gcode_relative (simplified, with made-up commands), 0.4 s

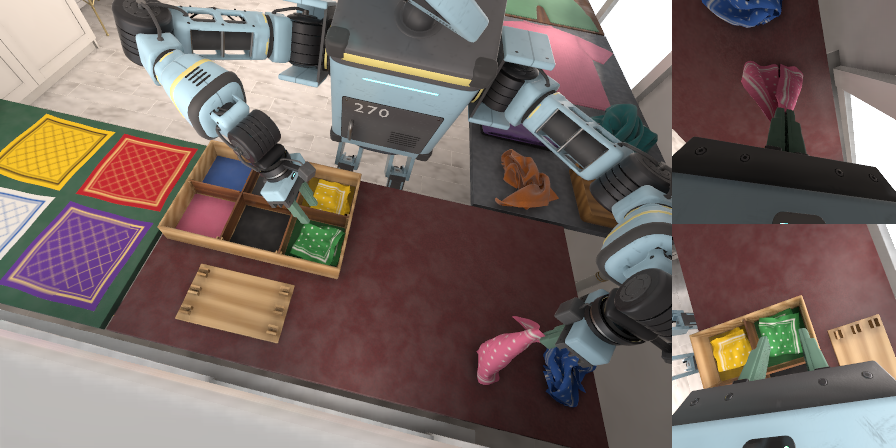R 420 -139 213, 6 49 -87, 99 -11 0, 41. L 594 363 249, 2 1 -100, 85 -53 1, 2. Base. Camera 785 -43 793, -51 -4 -86, -22 97 9

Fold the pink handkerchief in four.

T1 G91 G1 X1.0 Y33.8 Z-0.3 A8.0 B-0.8 C-1.4 S40.9
T2 G91 G1 X-28.7 Y-33.5 Z48.9 A-0.5 B0.6 C8.4 S2.8
